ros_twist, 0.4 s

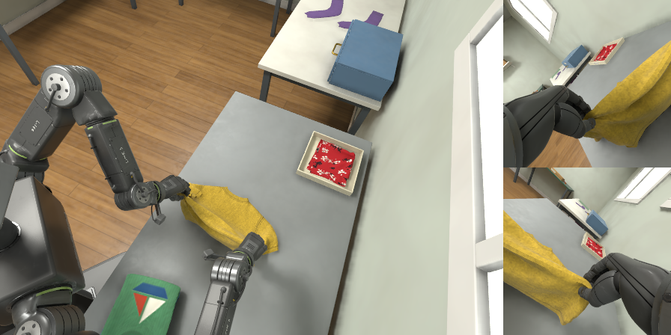R 548 -227 961, 16 8 -98, 89 43 17, 0, tips 13 34 103, 17 47 105, 4 46 104, -11 42 103, -23 44 92. L 440 17 960, 17 5 -98, -94 -28 -17, 1, tips 14 -36 102, 18 -51 105, 4 -50 105, -11 -46 103, -23 -47 91. Base. Camera 353 -408 1797, 34 42 -84, 86 -50 10

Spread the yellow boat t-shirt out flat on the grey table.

right_twist: {linear: {x: -0.018, y: -0.009, z: 0.000}, angular: {x: -0.01, y: 0.02, z: 0.00}}
right_gripper: {position: 0.000}
right_thumb: {thumb_x: 0.000, thumb_y: 0.000, thumb_z: 0.000}
right_index: {index_x: 0.000, index_y: 0.000, index_z: 0.000}
right_middle: {middle_x: 0.000, middle_y: 0.000, middle_z: 0.000}
right_ring: {ring_x: 0.000, ring_y: 0.000, ring_z: 0.000}
right_little: {little_x: 0.000, little_y: 0.000, little_z: 0.000}
left_twist: {linear: {x: -0.018, y: -0.008, z: 0.001}, angular: {x: -0.01, y: 0.02, z: 0.02}}
left_gripper: {position: 0.000}
left_thumb: {thumb_x: 0.000, thumb_y: 0.000, thumb_z: 0.000}
left_index: {index_x: 0.000, index_y: 0.000, index_z: 0.000}
left_middle: {middle_x: 0.000, middle_y: 0.000, middle_z: 0.000}
left_ring: {ring_x: 0.000, ring_y: 0.000, ring_z: 0.000}
left_little: {little_x: 0.000, little_y: 0.000, little_z: 0.000}
cmd_vel: {linear: {x: 0.000, y: 0.000}, angular: {z: 0.000}}
